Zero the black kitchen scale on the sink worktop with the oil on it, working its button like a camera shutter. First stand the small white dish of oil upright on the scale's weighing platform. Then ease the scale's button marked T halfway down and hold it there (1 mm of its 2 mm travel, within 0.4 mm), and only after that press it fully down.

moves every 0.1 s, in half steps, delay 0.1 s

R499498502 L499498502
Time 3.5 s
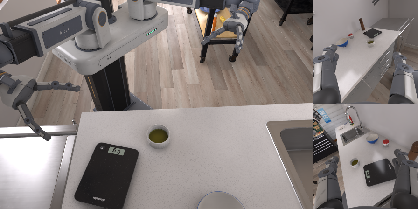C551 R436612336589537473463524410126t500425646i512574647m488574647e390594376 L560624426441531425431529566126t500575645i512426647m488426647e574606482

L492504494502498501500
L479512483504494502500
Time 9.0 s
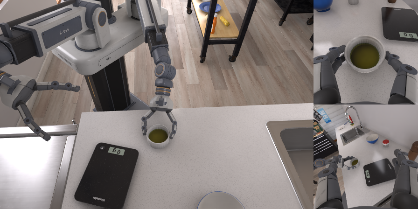C551 R436612336589537473463524410126t500425646i512574647m488574647e390594376 L500680361488557419401500515083t500550645i512450646m488451646e502637434

Lt500500501i500504501m500503501
Lt500491501i500507500m500506500
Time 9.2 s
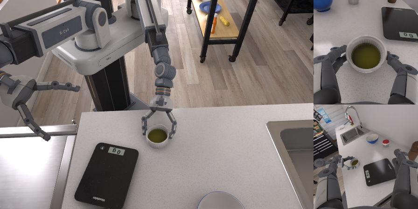C551 R436612336589537473463524410126t500425646i512574647m488574647e390594376 L500680361488557419401500515085t500554645i512451646m488452646e502637434

Lt500485501i500513500m500513500
Lt500487500
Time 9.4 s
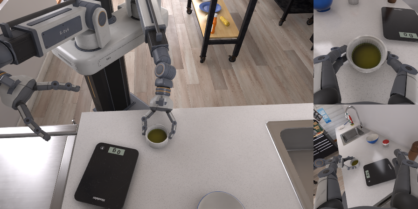C551 R436612336589537473463524410126t500425646i512574647m488574647e390594376 L500680361488557419401500515082t500552646i512452647m488453647e502637434

Lt500482499i500517499m500517499
Li500517499
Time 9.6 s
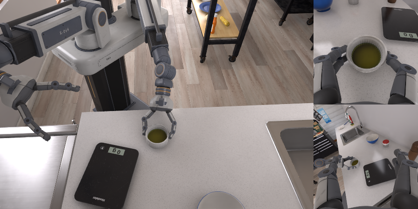C551 R436612336589537473463524410126t500425646i512574647m488574647e390594376 L500680361488557419401500515081t500552646i512453647m488454647e502637434

hold
hold
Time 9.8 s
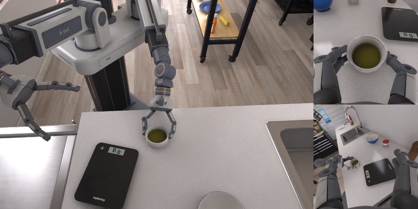C551 R436612336589537473463524410126t500425646i512574647m488574647e390594376 L500680361488557419401500515080t500552646i512454647m488455647e502637434

L498482499
L496464498
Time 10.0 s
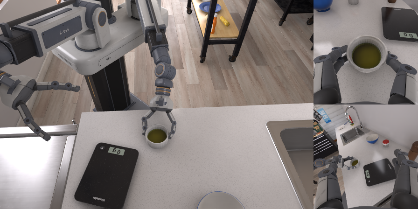C551 R436612336589537473463524410126t500425646i512574647m488574647e390594376 L500680361488557419401500515080t500552646i512454647m488455647e502637434

L490446494500502500500
L482436486500504500500
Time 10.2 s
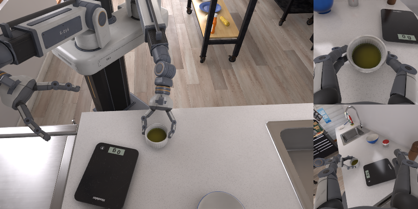C551 R436612336589537473463524410126t500425646i512574647m488574647e390594376 L499676361488558419401500515080t500552646i512454647m488455647e502632434

L462444465500508500500
L444460447499510502500
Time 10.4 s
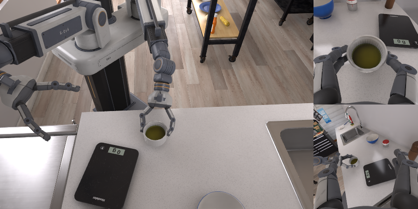C551 R436612336589537473463524410126t500425646i512574647m488574647e390594376 L497669359487558419401500517080t500552646i512454647m488455647e500628430

L431478435497512501500
L426490433498512499500
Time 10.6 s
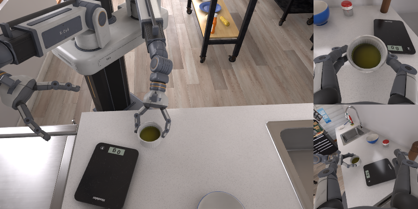C551 R436612336589537473463524410126t500425646i512574647m488574647e390594376 L490666352483558420402500521080t500552646i512454647m488455647e496626423

L424496432500510500500
L426498433500510500500
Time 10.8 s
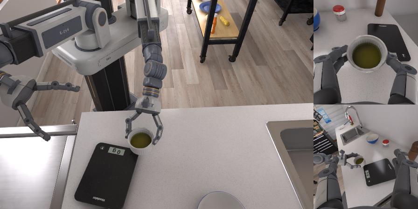C551 R436612336589537473463524410126t500425646i512574647m488574647e390594376 L482666344480558421403500525080t500552646i512454647m488455647e491626415

L428498434499510502500
L430498434497510501500
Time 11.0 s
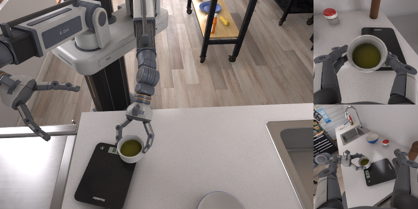C551 R436612336589537473463524410126t500425646i512574647m488574647e390594376 L474666337477558422404500528080t500552646i512454647m488455647e486627408

L436502441498510499500
L443506449500510500500
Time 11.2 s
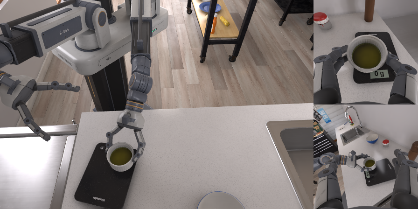C551 R436612336589537473463524410126t500425646i512574647m488574647e390594376 L466667330474557422405500532080t500552646i512454647m488455647e481627400

L458516461500508500500
L468522472499506502500
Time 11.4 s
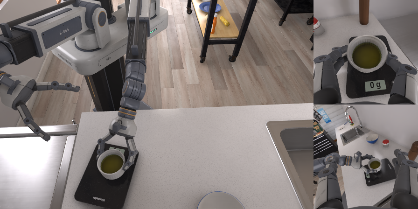C551 R436612336589537473463524410126t500425646i512574647m488574647e390594376 L461668324471558423406500535080t500552646i512454647m488455647e478629395

L481524483
L489518491498502499500
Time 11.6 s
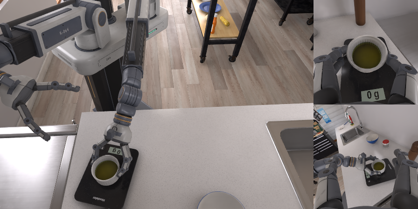C551 R436612336589537473463524410126t500425646i512574647m488574647e390594377 L458671321470558424407500537080t500552646i512454647m488455647e477632392

L494508498498502499500
hold
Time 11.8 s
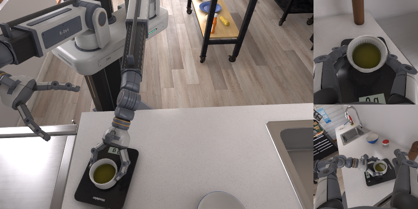C551 R436612336589537473463524410126t500425646i512574647m488574647e390594377 L457673320470557424407500537080t500552646i512454647m488455647e476633391

hold
L501498503
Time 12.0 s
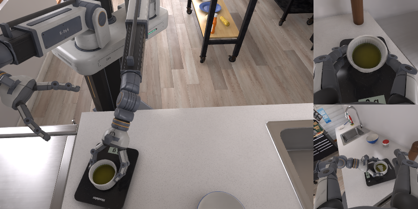C551 R436612336589537473463524410126t500425646i512574647m488574647e390594377 L457673320469557424407500537080t500552646i512454647m488455647e477633392

L501500503
L501504503
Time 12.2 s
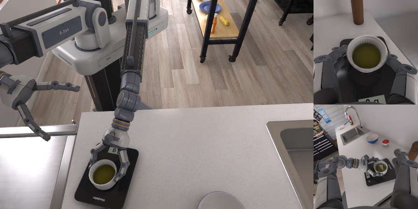C551 R436612336589537473463524410126t500425646i512574647m488574647e390594376 L457674320469557424407500537080t500552646i512454647m488455647e477633391

L501506503
L499506502
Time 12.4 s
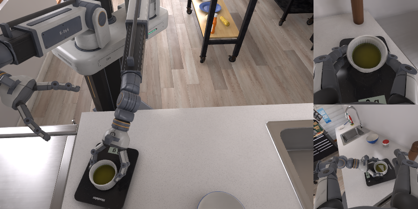C551 R436612336589537473463524410126t500425646i512574647m488574647e390594376 L457675320469557424407500537080t500552646i512454647m488455647e477634391

L499504502500500500500
L501504503
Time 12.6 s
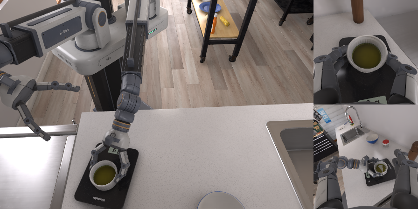C551 R436612336589537473463524410126t500425646i512574647m488574647e390594376 L456676320469557424407500537080t500552646i512454647m488455647e476635391

L501506503
L501496503
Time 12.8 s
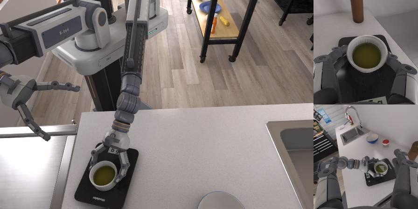C551 R436612336589537473463524410126t500425646i512574647m488574647e390594376 L456676320469557424407500537080t500552646i512454647m488455647e476635391

hold
hold
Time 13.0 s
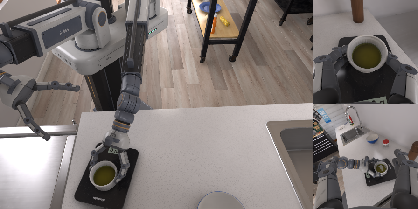C551 R436612336589537473463524410126t500425646i512574647m488574647e390594376 L456676320469557424407500537080t500552646i512454647m488455647e476635391

hold
hold
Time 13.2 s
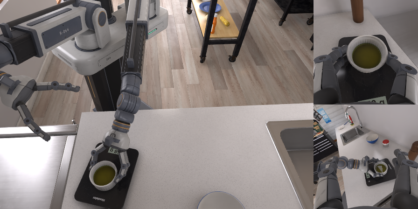C551 R436612336589537473463524410126t500425646i512574647m488574647e390594376 L456676320469557424407500537080t500552646i512454647m488455647e476635391

hold
Lt500489500i500509500m500509500
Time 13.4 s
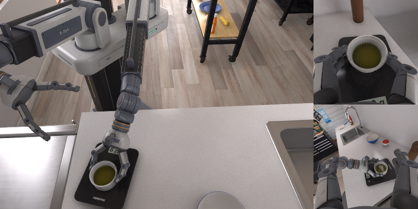C551 R436612336589537473463524410126t500425646i512574647m488574647e390594376 L456676320469557424407500537080t500552646i512454647m488455647e476635391

Lt500498500i500502500m500502500
Lt500501500i500499500m500499500
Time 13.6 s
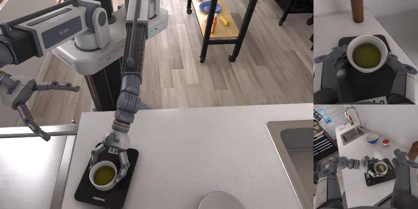C551 R436612336589537473463524410126t500425646i512574647m488574647e390594376 L456676320469557424407500537081t500553646i512454647m488455647e476635391

Lt500502500i500497500m500497500
Lt500503500i500496500m500496500
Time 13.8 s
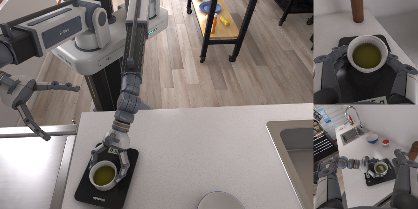C551 R436612336589537473463524410126t500425646i512574647m488574647e390594376 L457676320469557424407500537084t500555646i512453647m488454647e476635391

Lt500505500i500493500m500492500
Lt500513500i500486500m500485500
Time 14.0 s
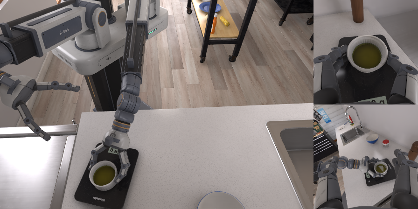C551 R436612336589537473463524410126t500425646i512574647m488574647e390594376 L457676320469557424407500537088t500556646i512451647m488452647e476635391

Lt500508500
hold
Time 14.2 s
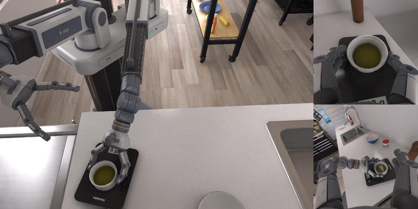C551 R436612336589537473463524410126t500425646i512574647m488574647e390594376 L457676320469557424407500537104t500564646i512443647m488443647e476635391

hold
Lt500499500
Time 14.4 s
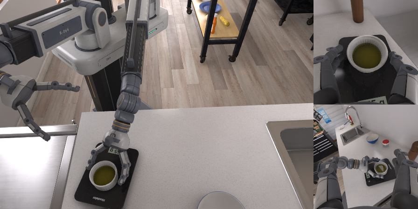C551 R436612336589537473463524410126t500425646i512574647m488574647e390594376 L456676320469557424407500537109t500565646i512438647m488438647e476635391

hold
hold
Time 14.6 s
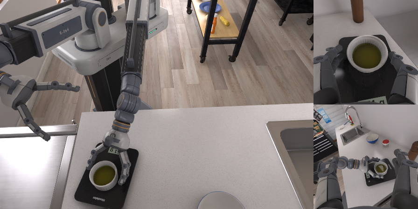C551 R436612336589537473463524410126t500425646i512574647m488574647e390594376 L456676320469557424407500537109t500564646i512438647m488438647e476635391

hold
hold
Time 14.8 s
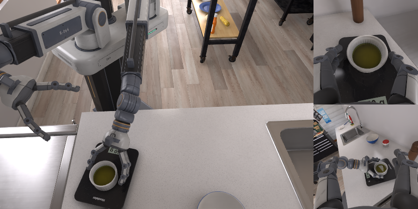C551 R436612336589537473463524410126t500425646i512574647m488574647e390594376 L456676320469557424407500537109t500564646i512438647m488438647e476635391

hold
L503494508
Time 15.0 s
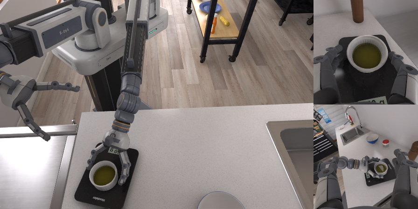C551 R436612336589537473463524410126t500425646i512574647m488574647e390594376 L456676320469557424407500537109t500564646i512438647m488438647e476635391

L509488521
L512482539
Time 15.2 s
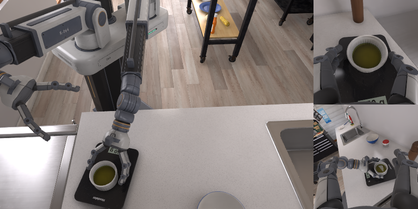C551 R436612336589537473463524410126t500425646i512574647m488574647e390594376 L457675321469557424407500537109t500564646i512438647m488438647e477634393

L512476559
L501476572500506500500
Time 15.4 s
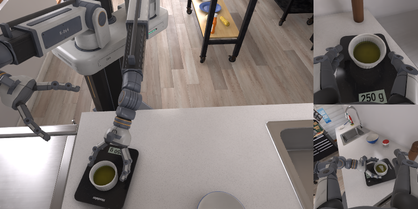C551 R436612336589537473463524410126t500425646i512574647m488574647e390594376 L458674326469557424407500537109t500564646i512438647m488438647e478632399

L474484578500518500500
L451494577500528500500
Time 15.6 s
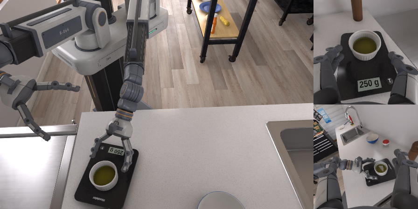C551 R436612336589537473463524410126t500425646i512574647m488574647e390594376 L457671334467557425408500540109t500564646i512438647m488438647e478631406

L437502574500532500500
L434504570500532500500
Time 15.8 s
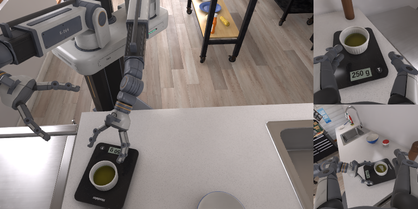C551 R436612336589537473463524410126t500425646i512574647m488574647e390594376 L451671342459557429413500550109t500564646i512438647m488438647e477631411

L437504563502530501500
L448504554502526501500
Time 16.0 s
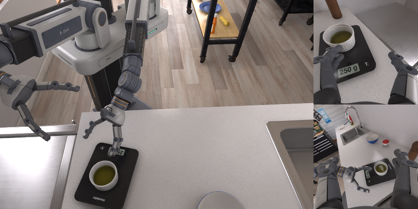C551 R436612336589537473463524410126t500425646i512574647m488574647e390594376 L444672349451557434420500559109t500564646i512438647m488438647e475631414

L459508542500520500500
L473512530500514500500
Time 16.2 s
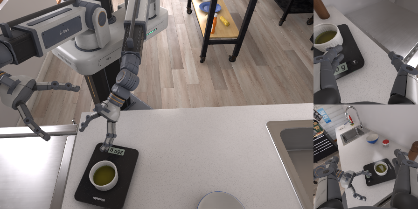C551 R436612336589537473463524410126t500425646i512574647m488574647e390594376 L439673354446557439425500566109t500564646i512438647m488438647e473632417

L484516517
L494514508
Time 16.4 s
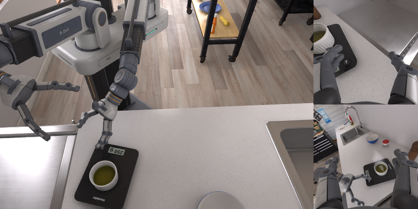C551 R436612336589537473463524410126t500425646i512574647m488574647e390594376 L436674357443558441428500569109t500564646i512438647m488438647e473633417

L498508504
L501500503
